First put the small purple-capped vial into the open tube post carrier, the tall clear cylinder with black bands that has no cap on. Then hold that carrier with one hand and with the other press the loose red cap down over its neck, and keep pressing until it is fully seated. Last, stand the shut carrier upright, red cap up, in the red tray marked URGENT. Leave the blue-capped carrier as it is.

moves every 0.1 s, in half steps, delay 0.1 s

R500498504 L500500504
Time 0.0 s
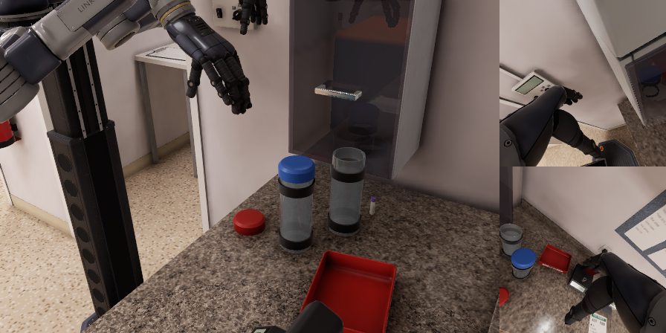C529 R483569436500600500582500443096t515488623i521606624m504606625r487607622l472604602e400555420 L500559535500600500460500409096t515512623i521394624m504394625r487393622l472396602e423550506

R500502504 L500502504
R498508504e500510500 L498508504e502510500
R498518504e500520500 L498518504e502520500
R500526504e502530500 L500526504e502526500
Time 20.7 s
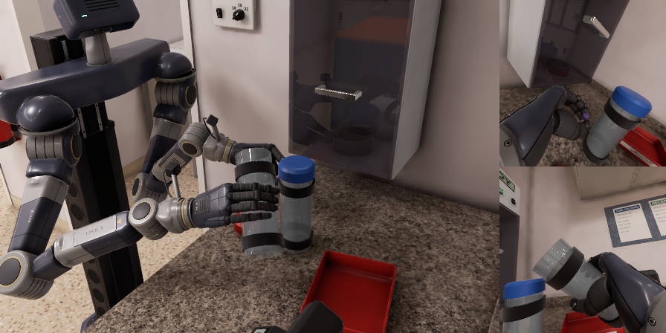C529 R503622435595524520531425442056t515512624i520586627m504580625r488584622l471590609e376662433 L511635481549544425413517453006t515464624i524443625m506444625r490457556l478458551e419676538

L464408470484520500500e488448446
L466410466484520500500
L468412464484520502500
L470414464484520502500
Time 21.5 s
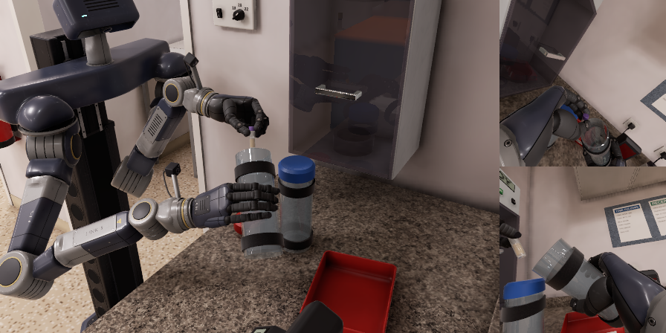C529 R503622435595524520531425442056t515512624i520586627m504580625r488584622l472590609e376662433 L497597465525525406403507476006t515464624i524443625m506444625r490457556l478458551e415652517

L498492500498502500500
hold
L500500504
hold
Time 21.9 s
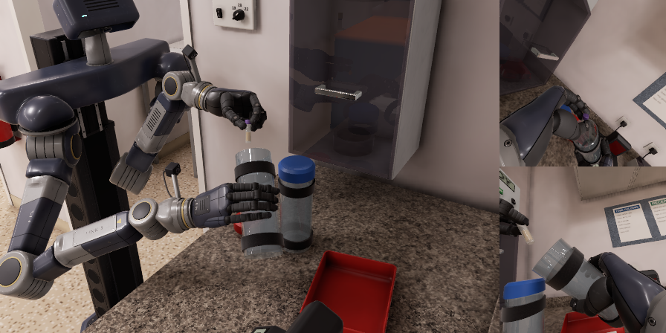C529 R503622435595524520531425442056t515512624i520586627m504580625r488584622l472590609e376662433 L495594463521523405402506479006t515464624i524443625m506444625r490457556l478458551e416649516

L498498504
hold
L496498504
hold
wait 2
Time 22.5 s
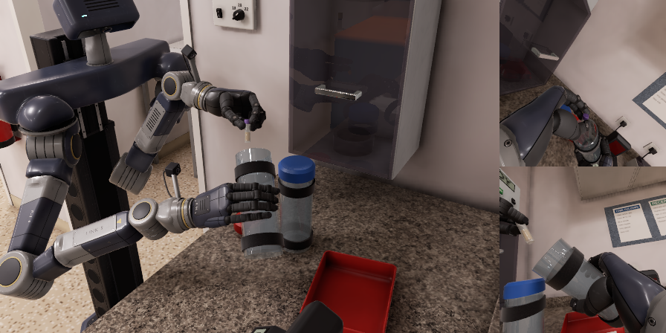C529 R503622435595524520531425442056t515512624i520586627m504580625r488584622l472590609e376662433 L495593463521523405402506479006t515464624i524443625m506444625r490457556l478458551e415649516

L502504496506506494500
L504510488512512490500
L506514484516516488500
L506516480518518486500e520500492
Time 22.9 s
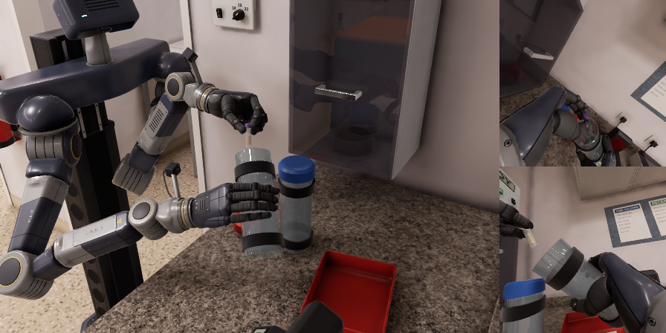C529 R503622435595524520531425442056t515512624i520586627m504580625r488584622l472590609e376662433 L495595460517528405402512486006t515464624i524443625m506444625r490457556l478458551e417650516

L504522478516514488500
L502526476512510492500
L502528478506506496500
L502526482
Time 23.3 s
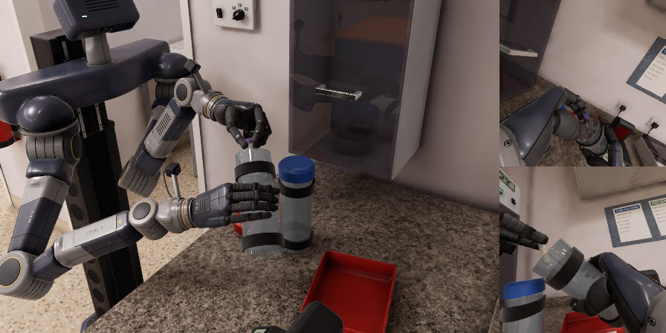C529 R503622435595524520531425442056t515512624i520586627m504580625r488584622l472590609e376662433 L496601455510537408402520497006t515464624i524443625m506444625r490457556l478458551e421651515

L500516490
hold
hold
Rt498535493i500497501r499495499
Lt501491497i499504498m500506497
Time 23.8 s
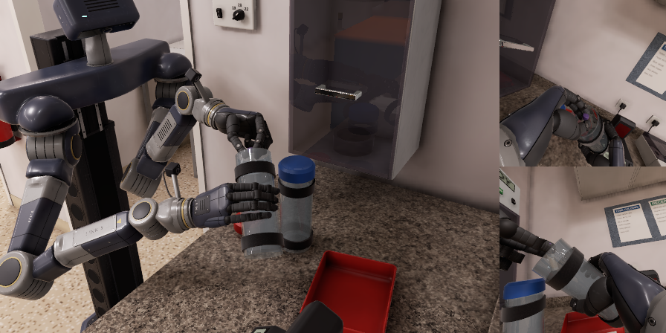C529 R503622435595524520531425442056t515512624i520586627m504580625r488584622l472590609e376662433 L497604452510537408402520498006t515464624i524443625m506444625r490457556l478458551e421654516

Lt500497499i500502499m500502499
Lt500501500i500499500m500499500
Lt500502500i500498500m500498500
Lt500503500i500496500m500497500
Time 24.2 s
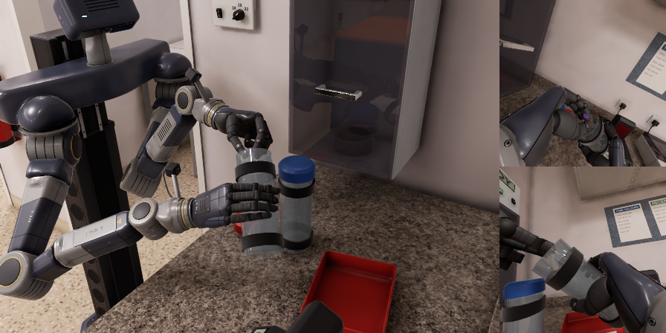C529 R503622435595524520531425442057t515512624i520588628m504580625r487584622l472590609e376662433 L497604452510537408402520498007t515465624i524443625m506444625r490457556l478458551e421654516

Lt500504500i500495500m500496500
Lt500503500m500495500r500500501l500500501
Lm500495500r500503503l500501501
L500496506r500502506l501502505
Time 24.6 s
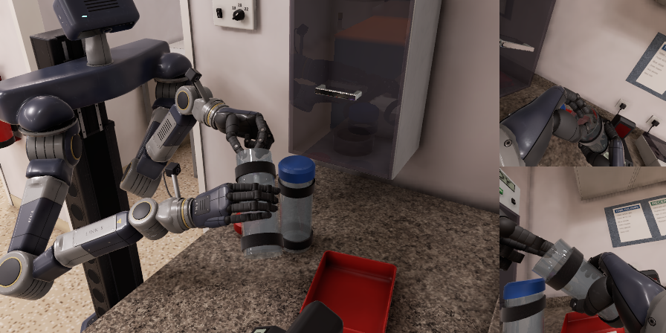C529 R503622435595524520531425442057t515512624i520588628m504580625r487584622l472590609e376662433 L497604452510537408402520498017t515469624i524437625m506439625r490457556l478458551e421654516

L498486518r500501504l501502506
L496474532t500501501r500500503
L496472536i500499501r500500502l500500503
L498476530l500500502
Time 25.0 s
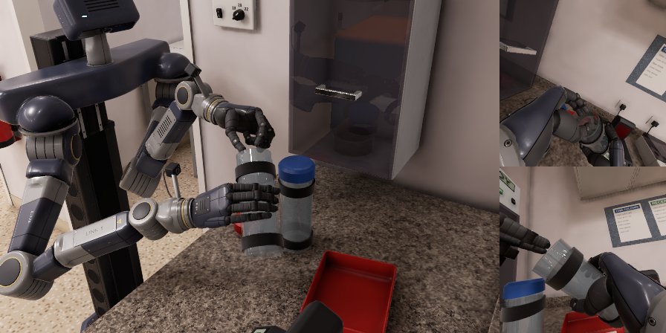C529 R503622435595524520531425442057t515512624i520588628m504580625r487584622l472590609e376662433 L496601456510537408402520498019t515470624i524437625m506436625r490459561l479460557e421652515

L498486518r500500502
Lr500500502l500500501
hold
Lr500500502
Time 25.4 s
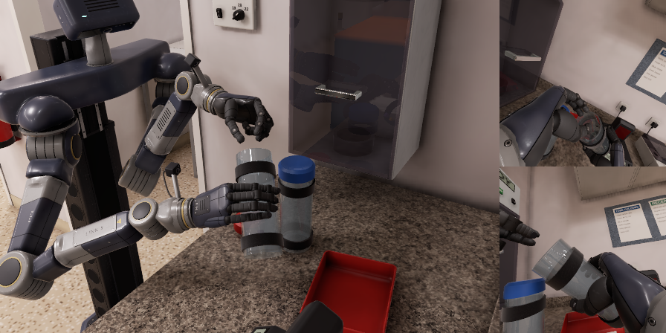C529 R503622435595524520531425442057t515512624i520588628m504580625r487584622l472590609e376662433 L496598459510537408402520498020t515471625i524435626m506436625r490460564l478460559e421650514

R498498504502500502500 L498498506t500503500i500497500m500497500l501501501
R496502504510500502500 L496496524506502498500t500511500i500489500m500489500
R492506502520498502500 L492498540516506498500t500519500i500481500m500481500
R490508502526498502500 L490514540524510496500t500525500i500476500m500476500
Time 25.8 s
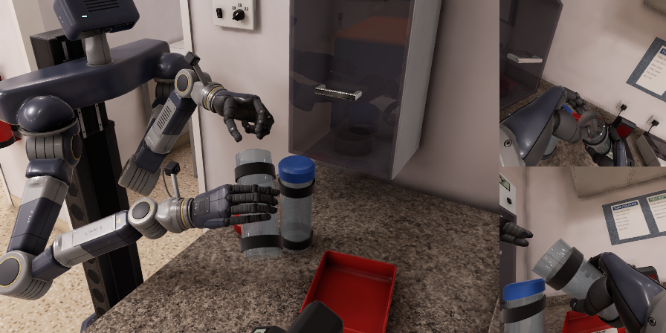C529 R502622435595524521531427439057t515512624i520588628m504580625r487584622l472590609e375662433 L496598461510539408402521499028t515474625i524432626m507431625r491460566l479461560e422650514

R490508502530498504500 L488532532530512496500t500527499i500474499m500474499
R490510502534498504500 L488542528534512496500t500520499i500481499m500481500
R488510500534498504500 L488544526536514494500
R488510502534498504500 L490548524536514494500m500496500e510500498
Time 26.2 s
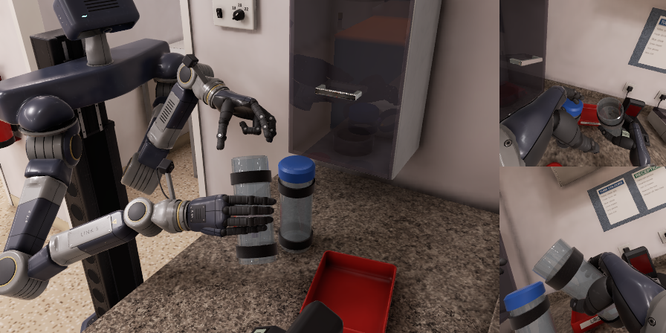C529 R500625435594520527534444424057t515512624i520588628m504580625r487584622l472590609e373662433 L493605469504558419403523511090t515506625i524400626m507401625r491460566l479461560e424648512

R488510502532498504500 L492548524534512496500
R488510502532498504500e488494498 L494550522534512496500
R490510502534500504500e490494498 L498554518534514494500
R490512502534500504500e490496500 L500556514534514494500
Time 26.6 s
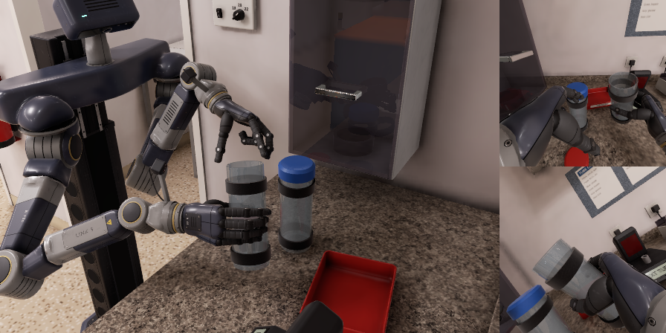C529 R497628435593514534537470412057t515512624i520588628m504580625r487584622l472590609e370662433 L491619474499579439407521529096t515509624i524397625m507397625r491460566l479461560e426649512

R490516500532498504500e488500502 L500558512534512496500
R490526502528498502500e486508508 L502558510534512496500
R490536502522498502500t497535492r501495500l501495501 L504558510534512494500
R494544502512498502500 L504560510534512494500
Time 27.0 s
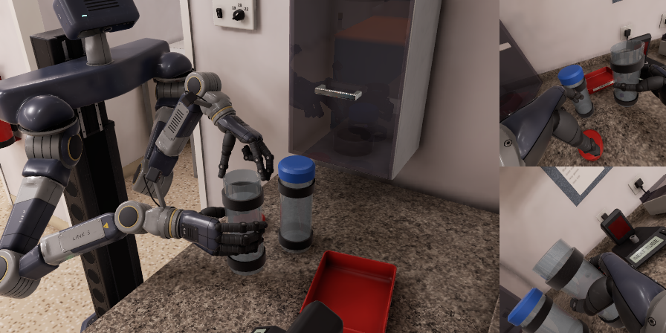C529 R495633435593507537538492408057t515512624i520588628m504580625r487584622l472590609e368663435 L491632477497593462411515543096t515509624i524397625m507397625r491460566l479461560e429653514

R498546504504500502500 L506562508534512496500
R500536504l501495501 L506564506534512496500
R500524502500500500500 L506562506532512494500
L506550504524510496500
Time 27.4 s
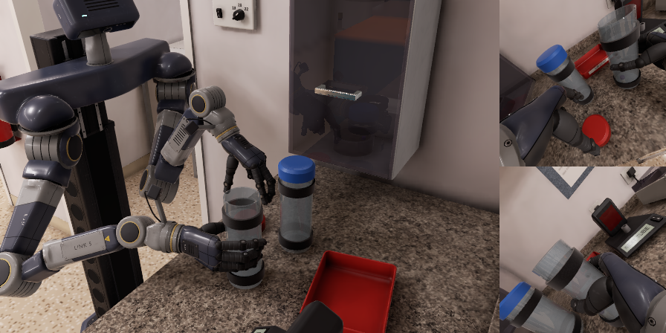C529 R495642435592506538538497408057t514512624i520588628m504580625r487585622l472588609e365668440 L493647479499599488416505554096t515509624i524397625m507397625r491460566l479461560e432659518

R498500504 L504536504516508498500
L500518504510504498500
hold
hold
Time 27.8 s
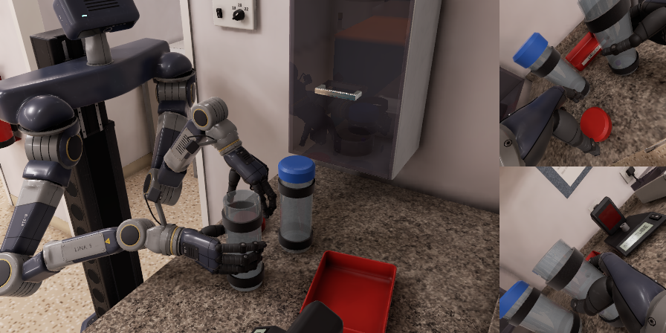C529 R495643435592506538538497408057t514512624i520588628m504580625r487585622l472588609e365669441 L494654480500600500419500558096t515509624i524397625m507397625r491460566l479461560e434663520

Rt499535492l501495501 L500498502
hold
R500498502
L502500502
R498498502
L500498502
hold
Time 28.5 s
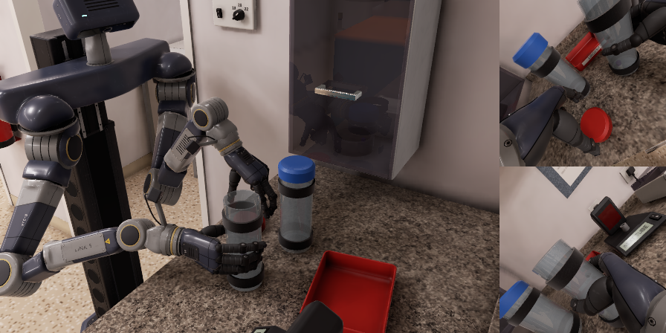C529 R495643435592506538538497408057t514512624i520588628m504580625r487585622l472587609e365669441 L494654480500600500419500558096t515509624i524397625m507397625r491460566l479461560e434663520

hold
Rt500535492i500494500 L498522504
L496544504e486528526
L496548506e484530528
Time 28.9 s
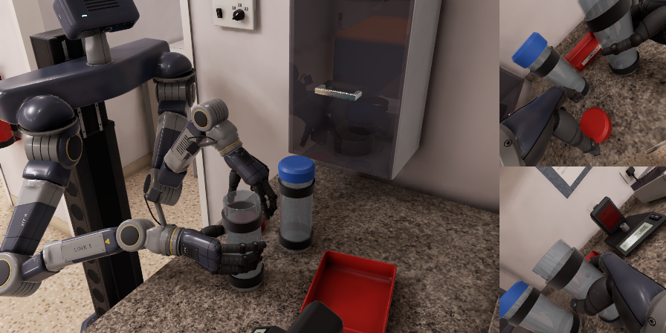C529 R495643435592506538538497408057t514512624i520588628m504580625r487585622l472587609e365669441 L494654480500600500419500558096t515509624i524397625m507397625r491460566l479461560e434665522

L498542506
L498524504
hold
L500500502
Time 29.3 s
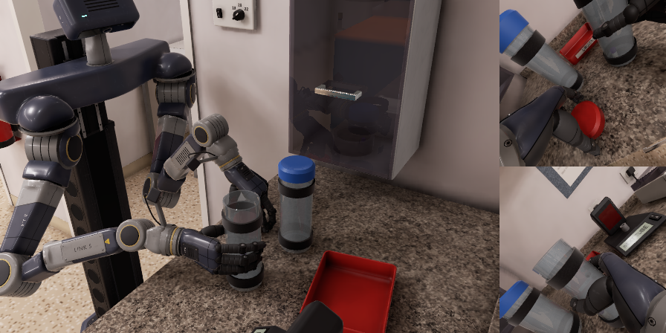C529 R495643435592506538538497408056t515513624i520587627m504581625r487585622l472587609e365669441 L493665480500600500419500558096t515509624i524397625m507397625r491460566l479461560e431670527

hold
Lt500495500i500505500m500504500
Lt500494500i500506500m500505500
Lt500495500i500505500m500505500
Lt500495500i500505500m500505500
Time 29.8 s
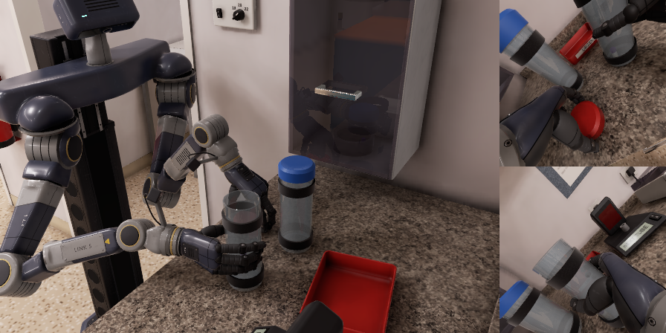C529 R495643435592506538538497408056t515513624i520587627m504581625r487585622l472587609e365669441 L493665480500600500419500558087t515504624i524403625m507401625r491460566l479461560e431670527

Lt500494500i500505500m500505500
Li500505500m500505500
Lt500495500i500505500m500505500
Lt500499500i499500500m500505500
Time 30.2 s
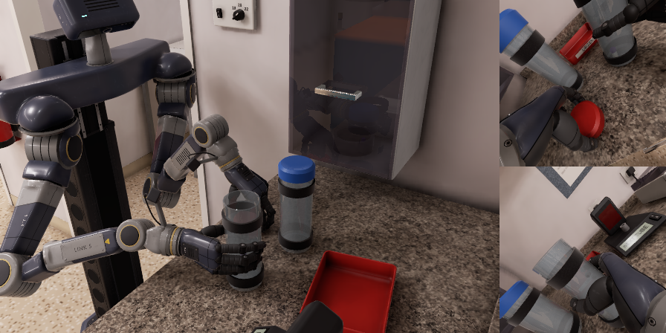C529 R495643435592506538538497408056t515513624i520587627m504581625r487585622l472587609e365669441 L493665480500600500419500558076t515498624i524408625m507407625r491460566l479461560e431670527

Li500499500m500505500
Lt500490501i500505501m500503500
Lt501473499i499513500m500510499r499500497l500500498
Lt502459494i499520499m499517497
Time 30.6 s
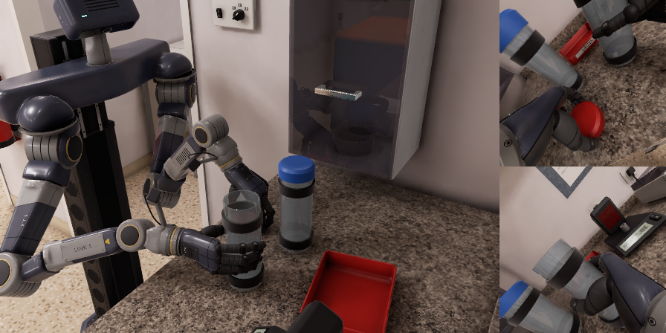C529 R495643435592506538538497408056t515513624i520587627m504581625r487585622l472587609e365669441 L493665480500600500419500558075t515498624i524409626m507409625r491460566l479461560e431670527

L498494504t503457493i499522499m499520497r500500497l501500497
L498466502t503457492m499521496r500500497l501499497
L498436498500502500500
L494416492500506500500i498522499r500500497l500500498
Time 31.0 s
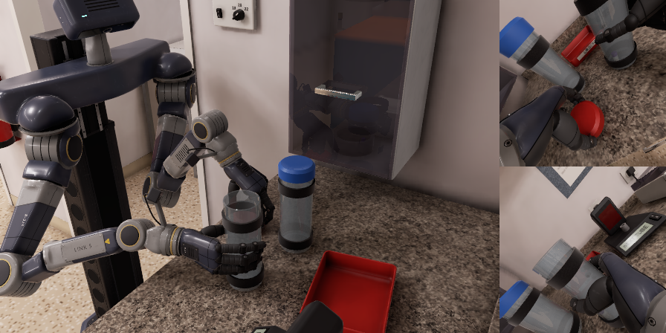C529 R495643435592506538538497408056t515513624i520587627m504581625r487585622l472587609e365669441 L493662480500600500419500558071t515495625i524410625m506409625r490460562l479461556e432668525

L490406482500508500500t503458492r500500497l500500498e500422442
L488400472500510500500e478400440
L482400464500514500500r500499497l500499498e468390448
L482404456500516500500e484398460
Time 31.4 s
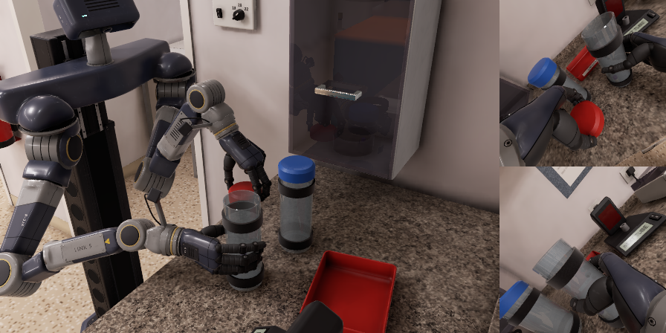C529 R495643435592506538538497408056t515513624i520587627m504581625r487585622l472587609e365669441 L491639474500600500423500564071t515495625i523409625m506409625r490460559l479460554e431651513

L486408448500516500500e504412470
L492416436498516500500r500499499l500499499e518416476
Rt498534493i501495501r501494500l500496501 L498426426498516500500e524420482
L502436416498518500500
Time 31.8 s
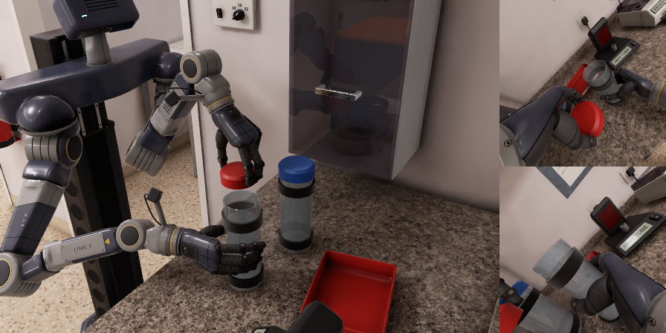C529 R495643435592506538538497408056t515513624i520587627m504580625r487584622l472587609e365669441 L489620461500600500432500573071t515495625i523409625m506409625r490459557l478459552e431630505

L506446410498516500500r499499499l500499499
L508456408498514500500
L508466412496514500500
L506494436496510500500
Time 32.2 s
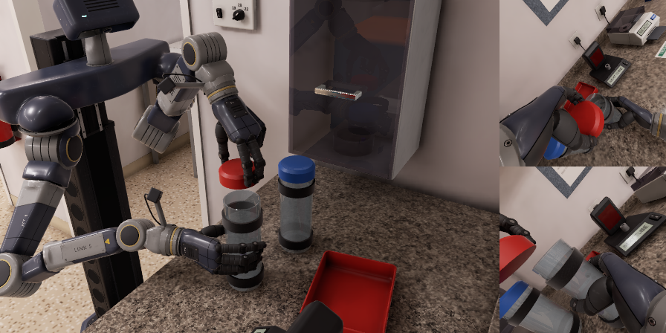C529 R495643435592506538538497408057t515512624i520588628m504580625r488584622l472587609e365669441 L490608441500600501441499581071t515495625i523409625m506409625r490458556l478458551e439612504

L504520464496506500500
L500520486
hold
hold
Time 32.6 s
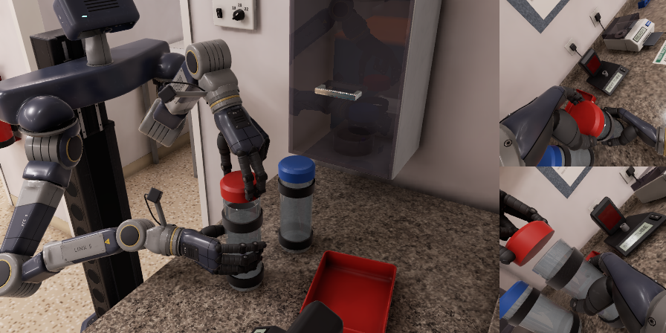C529 R495643435592506538538497408057t515512624i520588628m504580625r488584622l472587609e365669441 L491611433500600500445500583071t515495625i523409625m506409625r490458556l478458551e444608504

hold
hold
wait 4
L500510504502500502500
L500522504
